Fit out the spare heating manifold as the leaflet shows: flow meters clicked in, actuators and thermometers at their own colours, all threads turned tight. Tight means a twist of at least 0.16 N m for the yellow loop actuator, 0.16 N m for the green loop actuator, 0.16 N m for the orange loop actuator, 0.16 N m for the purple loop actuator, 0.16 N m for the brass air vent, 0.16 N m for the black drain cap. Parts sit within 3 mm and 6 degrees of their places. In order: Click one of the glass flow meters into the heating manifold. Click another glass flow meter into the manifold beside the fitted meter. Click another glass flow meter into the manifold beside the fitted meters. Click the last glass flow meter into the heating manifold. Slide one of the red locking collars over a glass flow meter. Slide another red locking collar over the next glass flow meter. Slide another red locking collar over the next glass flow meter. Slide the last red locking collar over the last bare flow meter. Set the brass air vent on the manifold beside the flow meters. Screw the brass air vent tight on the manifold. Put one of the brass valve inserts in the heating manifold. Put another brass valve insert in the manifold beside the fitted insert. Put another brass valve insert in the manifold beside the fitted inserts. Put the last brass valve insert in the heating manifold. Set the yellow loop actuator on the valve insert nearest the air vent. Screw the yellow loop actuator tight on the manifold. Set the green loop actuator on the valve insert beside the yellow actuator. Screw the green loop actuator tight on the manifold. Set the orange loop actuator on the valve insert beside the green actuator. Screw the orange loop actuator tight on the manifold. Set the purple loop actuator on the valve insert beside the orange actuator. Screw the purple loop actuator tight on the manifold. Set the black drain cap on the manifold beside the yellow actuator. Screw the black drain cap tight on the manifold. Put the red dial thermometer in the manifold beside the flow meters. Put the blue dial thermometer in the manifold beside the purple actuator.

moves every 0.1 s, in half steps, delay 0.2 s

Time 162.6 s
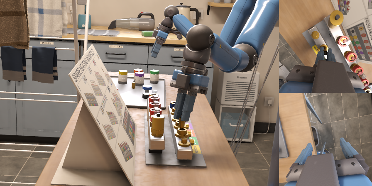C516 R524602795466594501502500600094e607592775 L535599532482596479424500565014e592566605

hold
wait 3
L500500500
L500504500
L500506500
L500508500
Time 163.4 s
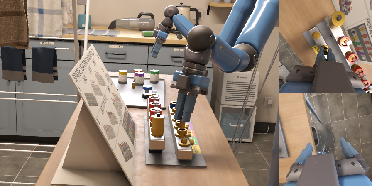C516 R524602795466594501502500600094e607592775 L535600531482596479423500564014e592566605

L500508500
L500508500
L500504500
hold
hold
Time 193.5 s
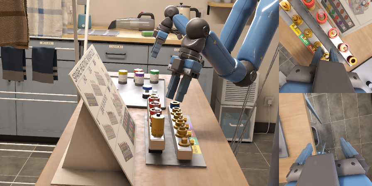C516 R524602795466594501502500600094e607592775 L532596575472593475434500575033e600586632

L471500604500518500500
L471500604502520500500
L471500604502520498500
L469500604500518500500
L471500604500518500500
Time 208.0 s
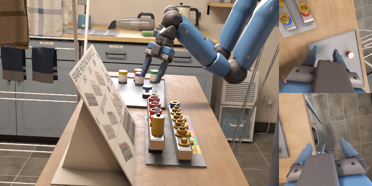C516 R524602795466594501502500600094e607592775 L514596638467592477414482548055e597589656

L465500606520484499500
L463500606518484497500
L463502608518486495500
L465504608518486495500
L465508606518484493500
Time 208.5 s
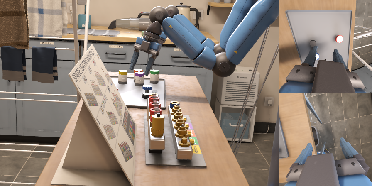C516 R524602795466594501502500600094e607592775 L504596667471595488408476530055e587584665

L467512606517484489500
L467516604515484485500
L469516598509484479500
L472516590504484472500
L479514577502486476500
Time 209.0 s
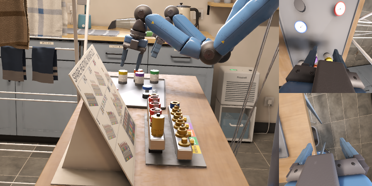C516 R524602795466594501502500600094e607592775 L494599697481598499402482512055e575573676

L484510559501490484500
L490506535503494492500
L493502514
L498502504
L500500500
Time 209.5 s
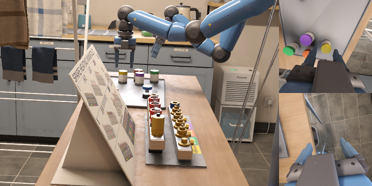C516 R524602795466594501502500600094e607592775 L489603716500600500400500500055e562556686

hold
hold
hold
hold
hold
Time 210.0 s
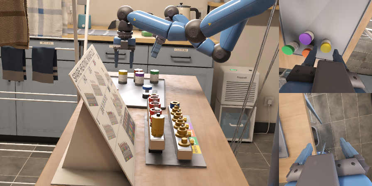C516 R524602795466594501502500600094e607592775 L488603716500600500400500500055e562555687

L498504500
L498510502
L498520502
L500532500
L500538500
L500538498
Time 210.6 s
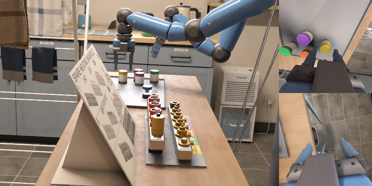C516 R524602795466594501502500600094e607592775 L488607716500600500400500500055e562555687

L500526500
L502514500
hold
hold
hold
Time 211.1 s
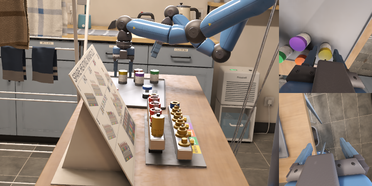C516 R524602795466594501502500600094e607592775 L488614716500600500400500500055e562556687

L500498500500500500460
L500500500500500500460
L500500500500500500460
hold
L500498500500500500460
L500498500500500500490
L500498500500500500490
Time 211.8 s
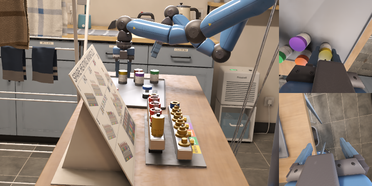C516 R524602795466594501502500600094e607592775 L488614716500600500400500500039e562556687

L500498500500500500490
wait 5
L502490494500498500500
L503478488502496502500
L504458472503490510500
L507440458507486517500
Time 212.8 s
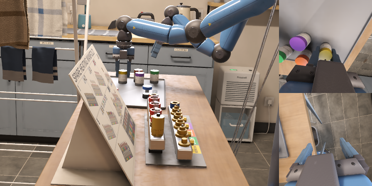C516 R524602795466594501502500600094e607592775 L488613716500600500400500500039e562556686

L509438449508482523500
L510444445510480527500
L510452445510480529500
L508456446510482529500
L508448434510478525500
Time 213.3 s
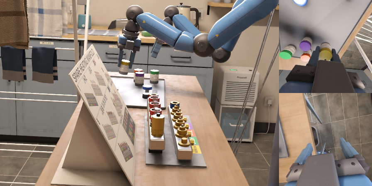C516 R524602795466594501502500600094e607592775 L490599705482598506403483485039e571570678

L513440423511474521500
L518440413509472517500
L520446407507470511500
L523464403506468506500
L525482397506466506500
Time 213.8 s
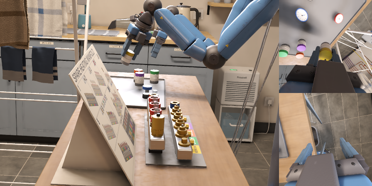C516 R524602795466594500502500600094e607592775 L493584685459591508415465462039e580579668

L525494393506466504500
L525498391506466502500
L527500392506466502500
L527500394504466502500
L527498394504466502500
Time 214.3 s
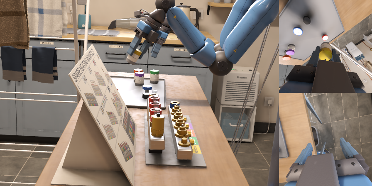C516 R524602795466594501502500600094e607592775 L500579657452588500433464435039e585583658

L527498394504466500500
L529500394504466500500
L529500394504466500500
L529500394504466500500
L527498394504466502500
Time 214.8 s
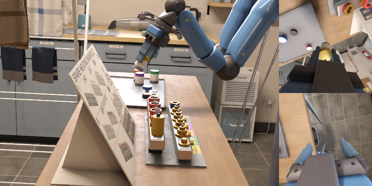C516 R524602795466594501502500600094e607592775 L508579628453588489458467416039e590584648

L529498394504466502500
L529500396504466500500
L529500396506464500500
L529498394506466500500
L531498394506466498500
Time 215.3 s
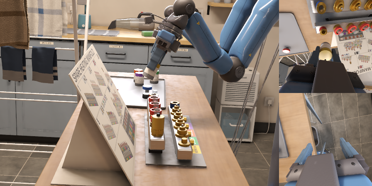C516 R524602795466594501502500600094e607592775 L515579598457588479487471405039e591583637

L531498396508466499500
L531500398508466499500
L531500398508466499500
L531502398510466497500
L531508400512466495500
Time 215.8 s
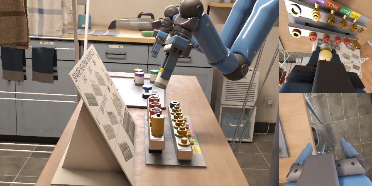C516 R524602795466594501502500600094e607592775 L524580569467590473519478404039e590578624

L528516416517472489500
L524522436521478485500
L520528447523480482500
L519534451523480482500
L519538453523482482500
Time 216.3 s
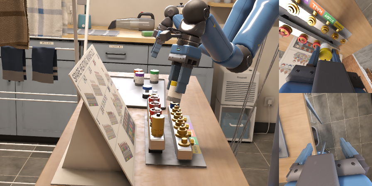C516 R524602795466594501502500600094e607592775 L531583544481596480544490411039e588567608

L517538459523484484500
L514526473515490489500
L507514488506496494500
L502504496502498498500
hold
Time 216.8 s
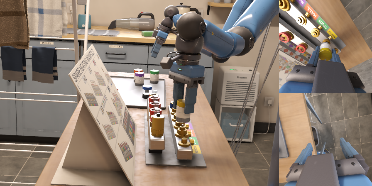C516 R524602795466594501502500600094e607592775 L536593533499600499557500418039e584550596

hold
hold
hold
hold
hold
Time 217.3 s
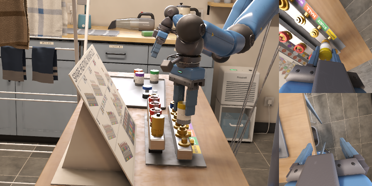C516 R524602795466594501502500600094e607592775 L536594532500600500557500418039e584549595

hold
hold
L500506500
L498514500
L498518500
L500516500
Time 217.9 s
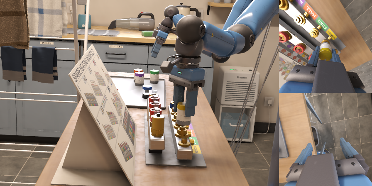C516 R524602795466594501502500600094e607592775 L536595532500600500557500418039e584549595

L500514500
L500510500
L500508500
L500508500
L500508500
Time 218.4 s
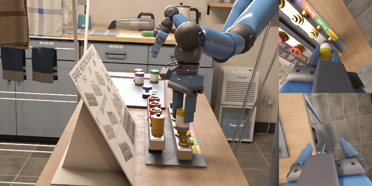C516 R524602795466594501502500600094e607592775 L536599532500600500557500418039e584549595

L502506500
hold
hold
hold
L500502502500546500500
L500502502500592498500
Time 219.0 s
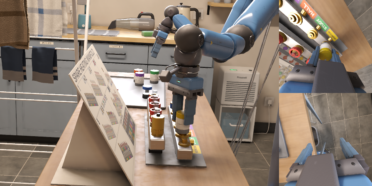C516 R524602795466594501502500600094e607591775 L536601532500600500557500418039e584549595

L500502500500608500500
L502502500500610500500
L502502500500610498500
L500502500500610498500
L500502500500610500500
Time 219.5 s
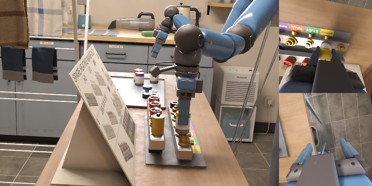C516 R524602795466594501502500600094e607592775 L536601532500600500485500401039e584550595

L500502498500610500500
L500502498500608498500
L500502498500608498500
L500502498500610498500
L500500498500610498500
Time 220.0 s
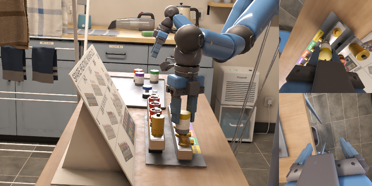C516 R524602795466594501502500600094e607592775 L536601532500600500407500463039e584550595

L498500498500610498500
L498500498500608498500
L498500498500608498500
L498500498500610498500
L498500498500610500500
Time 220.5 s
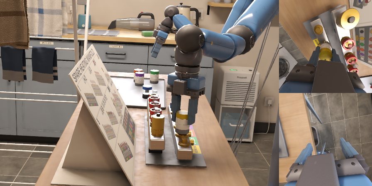C516 R524602795466594501502500600094e607592775 L536601532500600500421500561039e584550595

L496500498500610500500
L496500498500610500500
L496500500500610500500
L496500500500610500500
L496500500500610500500
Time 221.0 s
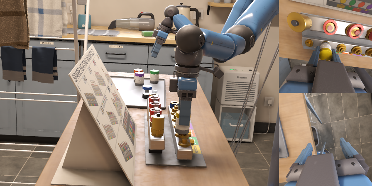C516 R524602795466594501502500600094e607592775 L537601532500600500513500599039e584550595

L496500502500608500500
L498500502500608500500
L498500502500610500500
L498500502500602500500
L498500502500564500500
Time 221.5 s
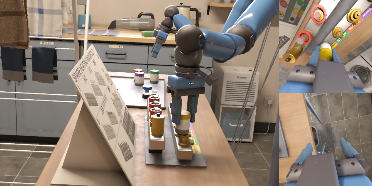C516 R524602795466594501502500600094e607592775 L536601532500600500592500539039e584550595

hold
hold
hold
L498500502500500498510
hold
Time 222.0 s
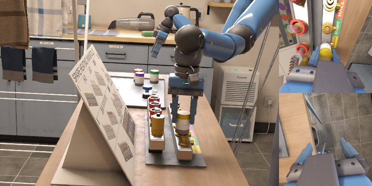C516 R524602795466594501502500600094e607592775 L536601532500600500600500491039e584550595

hold
hold
hold
hold
L502498500500474500500
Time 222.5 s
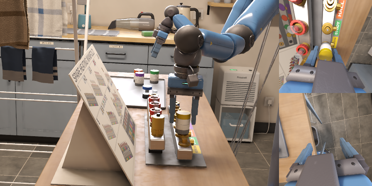C516 R524602795466594501502500600094e607592775 L536601532500600500600500490049e584549595

L502498500500430500500
L502500500500402500500
L500500500500392500500
L500500500498390500500
L500498500498390500500
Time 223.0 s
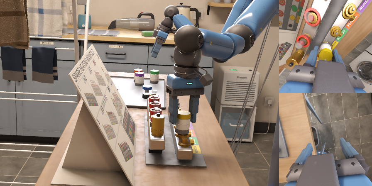C516 R524602795466594501502500600094e607592775 L536601532500600500590500544049e584549595

L500498502500390500500
L500498500500392500500
L502500500500392500500
L502500500500390500500
L500500500500390500500
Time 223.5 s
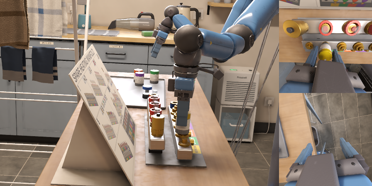C516 R524602795466594501502500600094e607592775 L536601532500600500507500600049e584549595

L500498500498392500500
L500498500498392500500
L500500500500390500500
L500500500500390500500
L500500500500392500500
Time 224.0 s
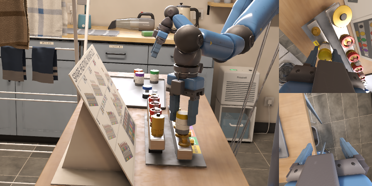C516 R524602795466594501502500600094e607592775 L536601532500600500417500556049e584550595

L500500500500392500500
L502498500500392500500
L502498500498390500500
L500500500498390500500
L500500500500390500500
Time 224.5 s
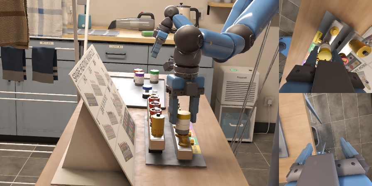C516 R524602795466594501502500600094e607592775 L536601532500600500410500457049e584549595

L500498500500392500500
L500500500498416500500
L500500500498460500500
L500500500500490500500
L500498500
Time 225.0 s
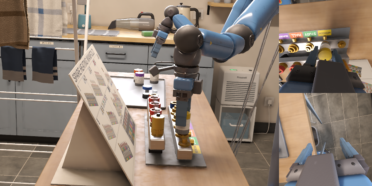C516 R524602795466594501502500600094e607592775 L536601532500600500477500403049e584549595

L502498500500500500460
L502500500500500500460
L500500500500500500460
hold
hold
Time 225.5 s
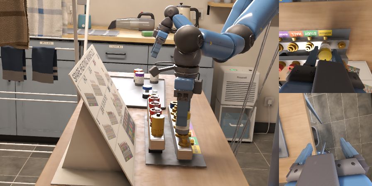C516 R524602795466594501502500600094e607592775 L536601532501600500478500402049e584549595

L500500500500500502461
hold
hold
L500500500500526500500
L500500500500570500500
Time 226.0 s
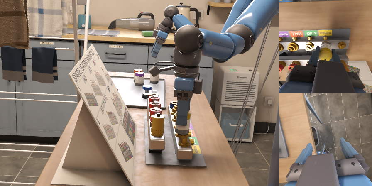C516 R524602795466594501502500600094e607592775 L536601532500600500478500402039e584549595

L500500500500600500500
L500500498500608500500
L500500498502608500500
L500498498502608500500
L500498498502610500500
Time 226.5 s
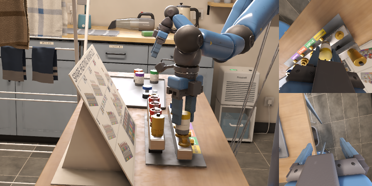C516 R524602795466594501502500600094e607592775 L536601532500600500417500444039e584550595

L498498498502610500500
L498498498502610500500
L498498498502608500500
L498498498502608500500
L498498498502610498500
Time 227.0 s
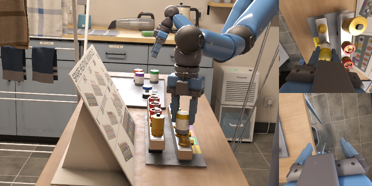C516 R524602795466594501502500600094e607592775 L536601532500600499410500544039e584550596

L498498498502610498500
L498498498502610498500
L498498500502610500500
L498498500502610500500
L496498500502610498500
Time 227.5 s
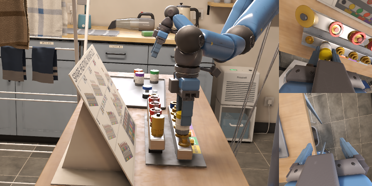C516 R524602795466594501502500600094e607592775 L536601532500600500492500600039e584550595

L496498500502608498500
L498498500502608500500
L498498502502610498500
L498498502502610498500
L498498502502610498500
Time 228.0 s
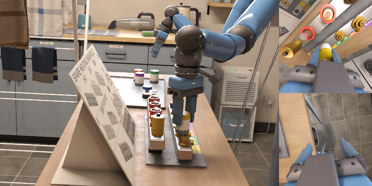C516 R524602795466594501502500600094e607592775 L536601532500600500582500557039e584550595

L498498502502584498500
L498498502500540498500
hold
hold
L500498502500500498510
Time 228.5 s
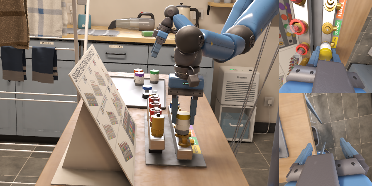C516 R524602795466594501502500600094e607592775 L536601532500600500600500491039e584550595

hold
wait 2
L500498500500492498500
L500498500500454500500
L502500500500412500500
L502500500500394500500
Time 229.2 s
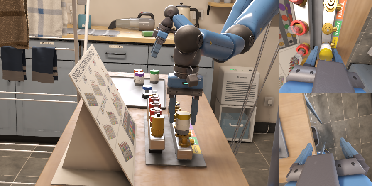C516 R524602795466594501502500600094e607592775 L536601532500600500600500493049e584549595

L500498500500390500500
L500498500500390500500
L500500500500390500500
L500500500498392500500
L502500500498392500500
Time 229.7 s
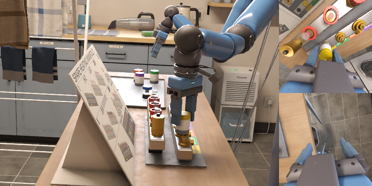C516 R524602795466594501502500600094e607592775 L536601532500600500564500577049e584549595

L502500500500390500500
L500498500500390500500
L500498500500392500500
L500500500500392500500
L500500500500390500500
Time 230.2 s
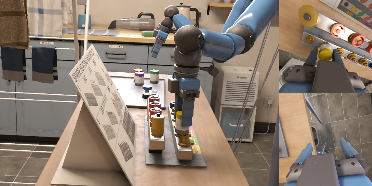C516 R524602795466594501502500600094e607592775 L536601532500600500466500594049e584549595

L500498500500390500500
L500498500500392500500
L502500500500390500500
L502500500498390500500
L500500500498390500500
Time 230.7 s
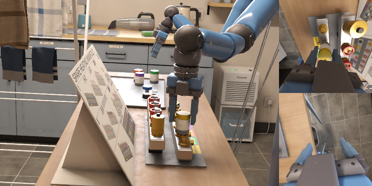C516 R524602795466594501502500600094e607592775 L536601532500600500402500518049e584549595

L500500502500392500500
L500498500500392500500
L500498500500390500500
L500500500498398500500
L502500500498438500500
